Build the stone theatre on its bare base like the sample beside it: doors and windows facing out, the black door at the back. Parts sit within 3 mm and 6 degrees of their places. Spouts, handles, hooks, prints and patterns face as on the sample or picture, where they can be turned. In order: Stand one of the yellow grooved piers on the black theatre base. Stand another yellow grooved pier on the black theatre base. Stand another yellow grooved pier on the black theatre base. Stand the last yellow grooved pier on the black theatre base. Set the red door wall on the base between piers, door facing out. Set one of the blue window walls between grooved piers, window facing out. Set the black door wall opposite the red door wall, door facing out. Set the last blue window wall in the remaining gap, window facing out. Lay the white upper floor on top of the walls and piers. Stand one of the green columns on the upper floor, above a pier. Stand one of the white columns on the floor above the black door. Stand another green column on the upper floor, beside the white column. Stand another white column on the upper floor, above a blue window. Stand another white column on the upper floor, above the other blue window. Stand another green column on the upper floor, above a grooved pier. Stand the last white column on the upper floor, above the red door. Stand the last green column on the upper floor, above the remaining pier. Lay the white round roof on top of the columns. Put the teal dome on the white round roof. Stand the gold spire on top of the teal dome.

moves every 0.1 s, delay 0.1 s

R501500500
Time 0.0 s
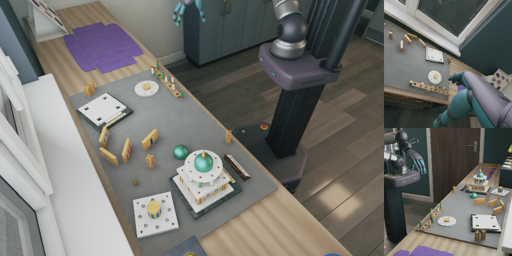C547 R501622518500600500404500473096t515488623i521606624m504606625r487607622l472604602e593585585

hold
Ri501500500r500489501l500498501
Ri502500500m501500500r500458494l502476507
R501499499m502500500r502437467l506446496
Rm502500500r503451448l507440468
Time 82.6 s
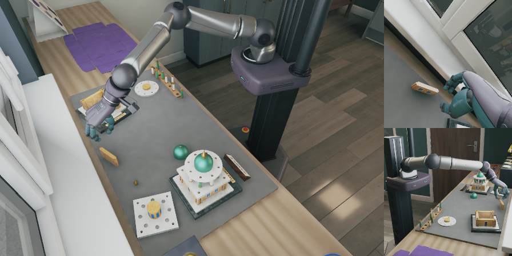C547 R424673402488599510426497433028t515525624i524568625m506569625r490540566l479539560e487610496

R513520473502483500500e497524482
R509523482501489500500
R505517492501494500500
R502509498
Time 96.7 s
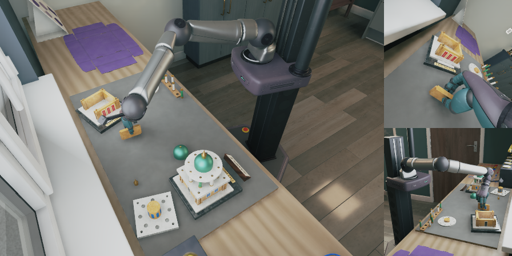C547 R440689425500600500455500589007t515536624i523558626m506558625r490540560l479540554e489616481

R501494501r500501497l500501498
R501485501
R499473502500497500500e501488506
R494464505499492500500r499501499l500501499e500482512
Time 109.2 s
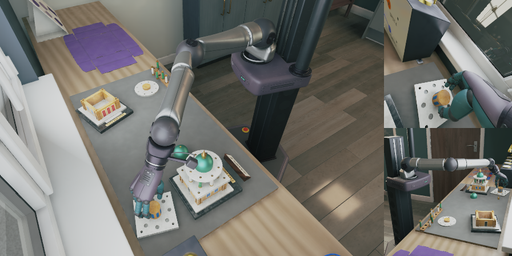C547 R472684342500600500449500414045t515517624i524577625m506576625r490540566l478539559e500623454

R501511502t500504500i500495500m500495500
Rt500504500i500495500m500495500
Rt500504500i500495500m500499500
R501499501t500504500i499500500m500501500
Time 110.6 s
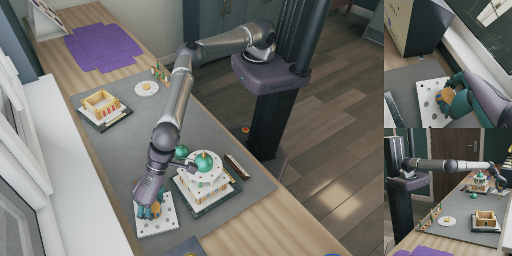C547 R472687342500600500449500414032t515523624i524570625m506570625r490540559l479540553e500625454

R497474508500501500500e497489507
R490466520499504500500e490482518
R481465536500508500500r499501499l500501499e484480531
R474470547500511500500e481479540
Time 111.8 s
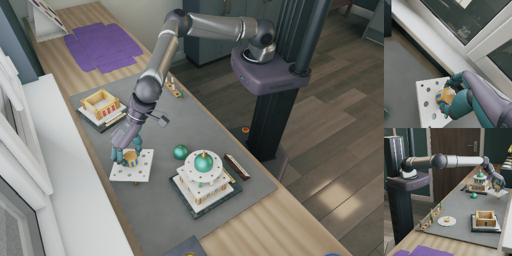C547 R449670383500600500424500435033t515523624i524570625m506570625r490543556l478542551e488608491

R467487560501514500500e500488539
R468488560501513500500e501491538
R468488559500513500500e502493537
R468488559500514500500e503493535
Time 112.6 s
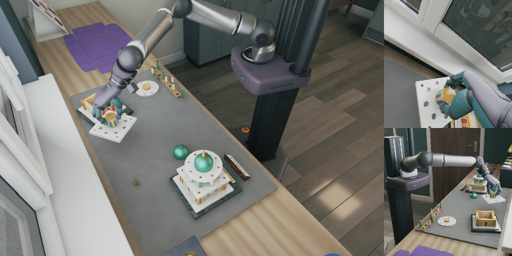C547 R426664422500600500407500463033t515523624i524570625m506570625r490543556l478542551e490602516

R468488559500514500500e506496525
R468488559500513500500e506497523
R468489559500513500500e506498521
R468491560501514500500e505500518
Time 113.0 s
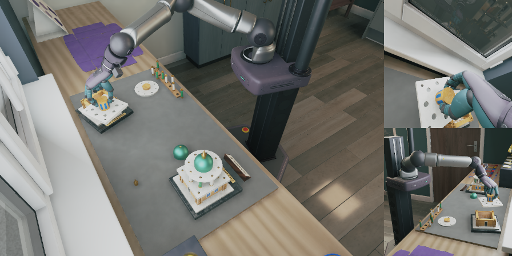C547 R415661442500600500402500478032t515523624i524570625m506570625r490543556l478542551e492601524

R471497554500513500500
R476506545500511500500
R483512531500507500500
R491512517
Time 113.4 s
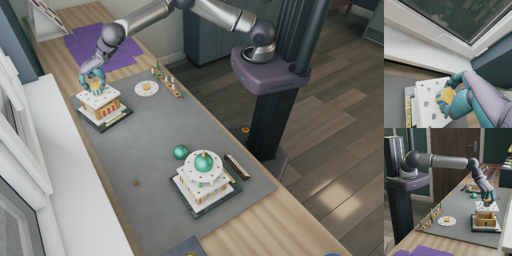C547 R405661459501600500400501492032t515523624i524570625m506570625r490543556l478542551e493602529

R497509507
hold
hold
R502498500
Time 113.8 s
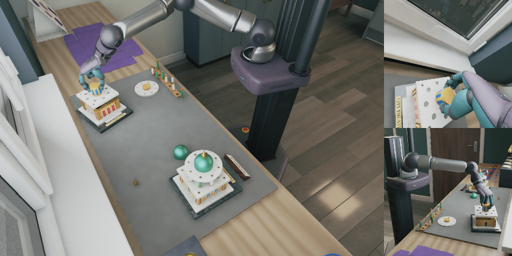C547 R403665462501600500400501494032t515523624i524570625m506570625r490543556l478542551e493603529

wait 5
R501497499
hold
hold
hold
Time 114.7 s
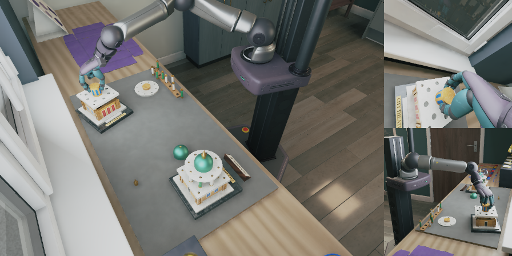C547 R403665461501600500400501494032t515523624i524570625m506570625r490543556l478542551e493603529

hold
hold
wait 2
R501499500
R502501500500500501500
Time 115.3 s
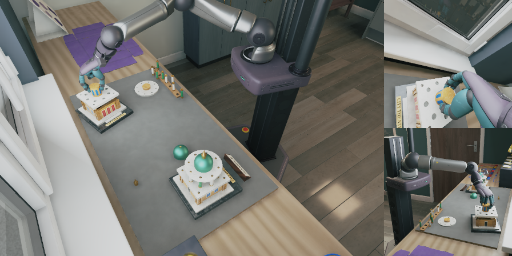C547 R403665461501600500400501494032t515523624i524570625m506570625r490543556l478542551e493603529

R502504500501500501500
R502504500
R501505500
R501504500e498506499
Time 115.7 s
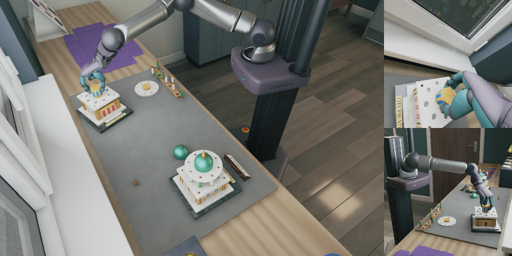C547 R404667461500600501400500494032t515523624i524570625m506570625r490543556l478542551e493604529

R501505500e498506499
R501505500e498506499
R501504500e498505499
hold
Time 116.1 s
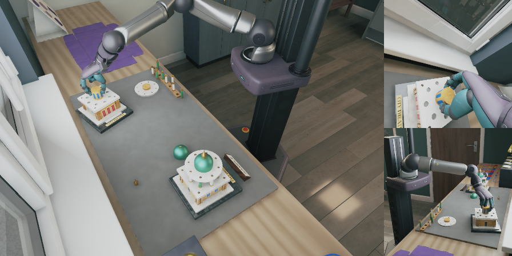C547 R403670461500600501400500494032t515523624i524570625m506570625r490543556l478542551e492605529

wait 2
Rt501520495i498489498m500490497
R501500501t500509498i499495499m500496498
Rt500499500i500501500m500501500
R501498501500499500500t500498500i500503500m500503500
R501490500t500496500i500504500m500504500
R501481500t500493500i500508500m500508500r500499502l500499501
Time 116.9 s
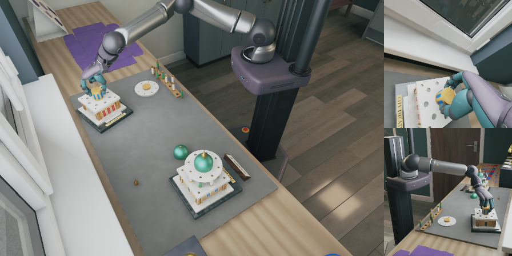C547 R403669461500600501400500493038t515520624i524573625m506573625r490543556l478542551e492605529

R501477500i500506500m500506500r500498506l500499503
R502479500r500499504l501497504
R502486500t500499500r500498506l501499505
Rr500499505
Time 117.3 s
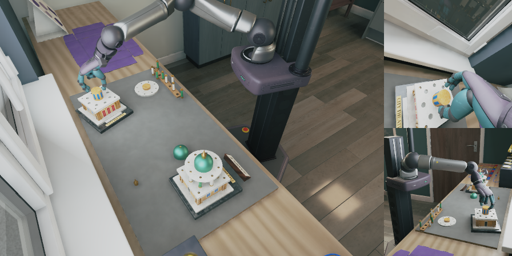C547 R404662461500600501400500493050t515514624i524579625m506579625r490541561l479539555e493602529

Rr500498503l500500503
R501499501r500500502
Rl500500502
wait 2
R509494509500498500500t500506500i500494500m500495500
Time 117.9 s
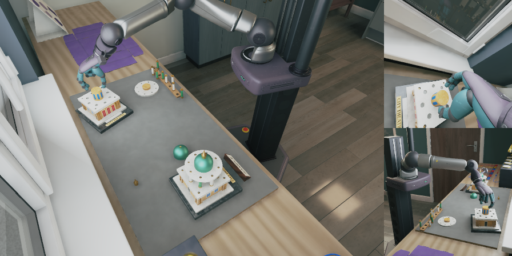C547 R404662461500600501400500493050t515514624i524579625m506579625r490540566l478539559e493602529

R518490520500495500500t500512500i500488500m500488500e513494527
R531488534500491500500t500512500i500489500m500488500e523491545
R540491544500489500500t500503500i499499500m500499500e531492556
R545495550500487500500t501510498i499496499m500497499r500500498l501500498e538493561
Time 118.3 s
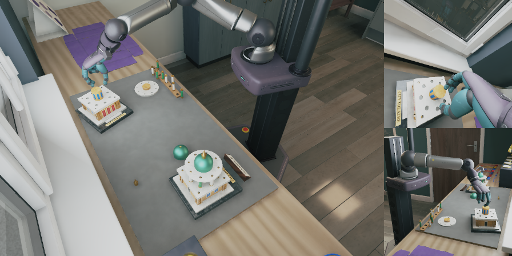C547 R412659470499600501401500485028t515525624i524569625m506568625r490540566l478539559e500599542

R547498552499487500500t500501500i500498500m500499500r500500501l501500500e543497561
R548499552499486499500t501508498i500494499m500494499r500500499l500500499e547500559
R548499552499486499500t499498501i500500501m500499501r500500501l500500501e550504555
R548499552500486499500t500505499i500498499m500498499r500500499e553508552
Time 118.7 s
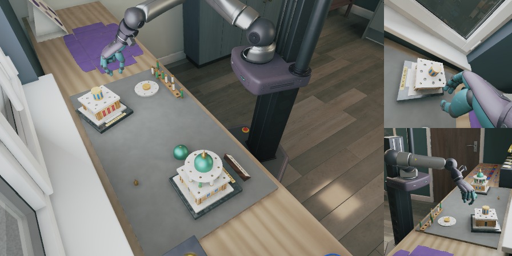C547 R425659486499600501404500472020t516531623i523565625m506565625r490540565l479539559e515598562

R548500551500486499500t499496501i500501500m500501500r500500501e555512548
R548500551500486500500i500501500m500501500e558516545
R548502551499487500500t500496501e560520541
R547509550499487499500e559525536
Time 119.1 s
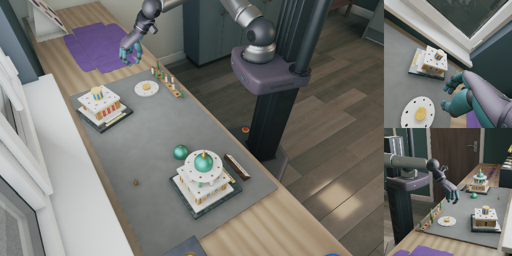C547 R441659503499600500410499457023t515528624i523566625m506566625r490540566l479539559e534602578

R544518547499488499500e554532530
R536533539500489499500e545536524
R528544529500492500500e534535517
R517547517500495500500e519530510
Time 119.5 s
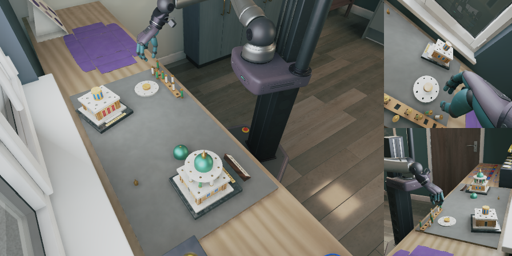C547 R455666519500600500417499445024t515527624i523566625m506566625r490540566l479539559e551614587

R509541508e508524505
R504526503
hold
hold
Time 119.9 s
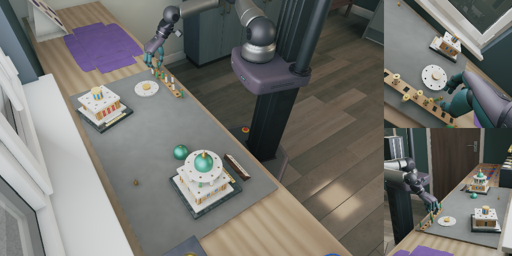C547 R458679522500600499418499442024t515527624i523566625m506566625r490540566l479539559e553620588

R501500499
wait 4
R500500499
hold
hold
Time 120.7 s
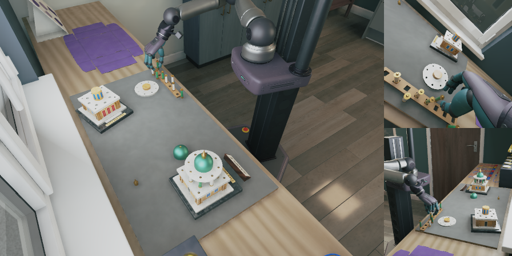C547 R458679522500600500418499442024t515527624i523566625m506566625r490540566l479539559e553620588

hold
R501509499t500506500i500496500m500496500
R501518499
R501522499t500505500i500496500m500496500
R500518499t500504500i500496500m500496500
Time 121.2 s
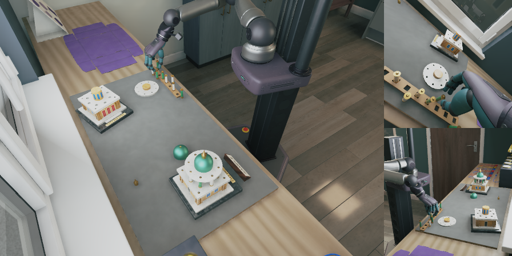C547 R458683522500600500418499442016t515532624i523563625m506563625r490540566l479539559e552621588

R500511499t500504500i500496500m500496500
Rt500504500i500496500m500496500
Rt500504500i500496500m500496500
Rt500504500i500496500m500496500
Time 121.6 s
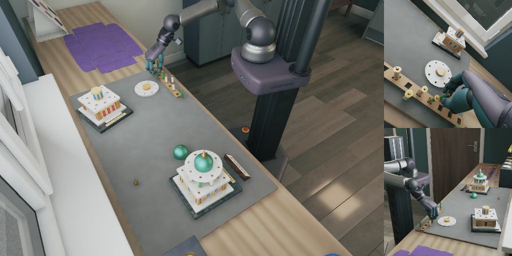C547 R458687522500600499418499442007t515536624i524558625m506558625r490540566l479539559e552622588

Rt500505500i500495500m500496500
Rt500500499i500501500m500496500
Rt500505498i499498499m500499499
Rt500507498r500500497l500500498
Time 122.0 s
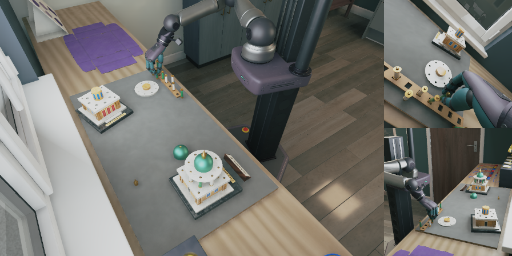C547 R458687522500600499418499442003t515537625i524556626m506555626r490540566l479539559e552622588

Rt500506498
Rt500504499r500500497l500500497
Ri500497499m500498499r500500497
Rr500501498l501501498
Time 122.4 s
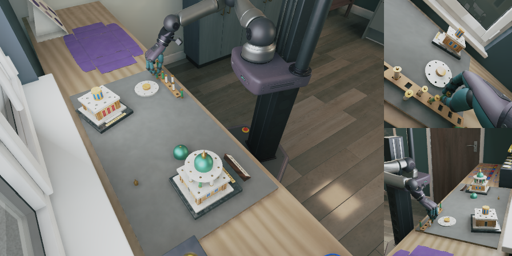C547 R458687522500600500418499442003t515539624i524556626m506556625r490540562l478539556e552622588

R501494500e499501499
R501485500e500496499
R493475497500499500500e494493498
R479468493500497500500e480490494
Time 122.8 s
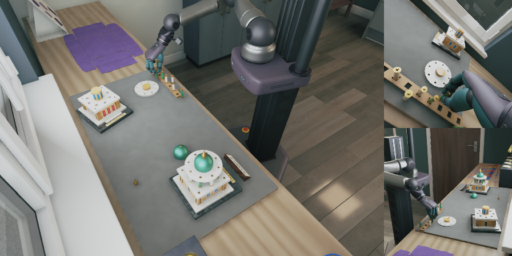C547 R458684522500600500418500442002t515538624i524556625m506556625r490541561l479540555e552621588

R463468488500495500500t501505499r500500499l500500499e464494489
R449472484499494500500e451499483
R440477482499494501500i499497499e445502478
R436481480498493501500e442505473
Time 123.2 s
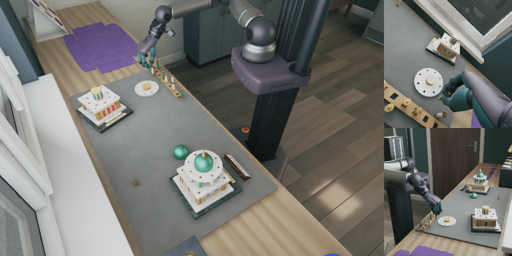C547 R442673517500600499422499437002t515539625i524556625m506556625r490541560l479540554e537620583

R436483477499493501500m500497499r499501499e440506467
R438484472498493502500t502505498e442505463
R441484466499493502500l500500499e444503458
R446483460499493502500t501505498m500498499e446503454
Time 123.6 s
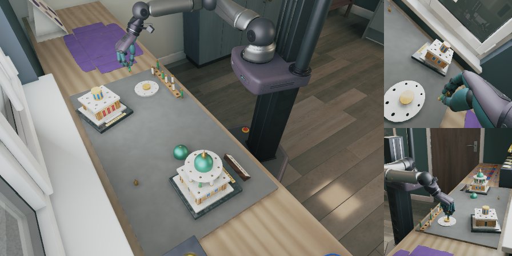C547 R423669510499600497427497432002t516539624i524556625m506555625r490542560l479541554e518622571

R451483453499492502500
R458484447498492502500
R464485442498493502500
R469484438499493502500
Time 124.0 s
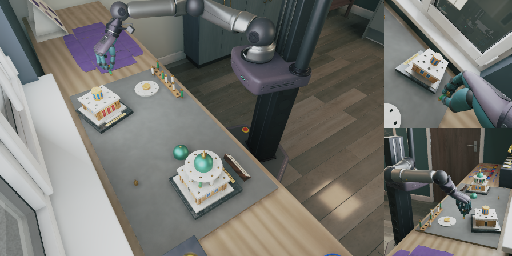C547 R406664494498600495434495425002t516539624i524556625m506555625r490542559l478541554e501622554

R474485436499493502500e468497443
R476487435499493502500e469499438
R479494440499494502500e475503441
R482503448499495502500
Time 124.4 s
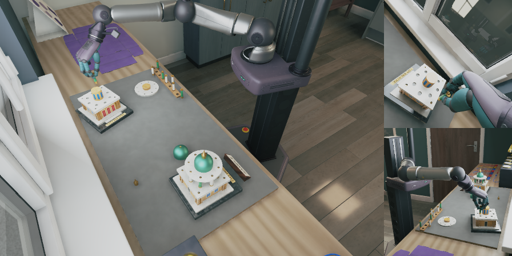C547 R397659473497600493440493420002t516539624i524556625m506555625r490542559l478541554e491621534

R488511464499496501500
R494513480
R499510493
R501505499500500501500
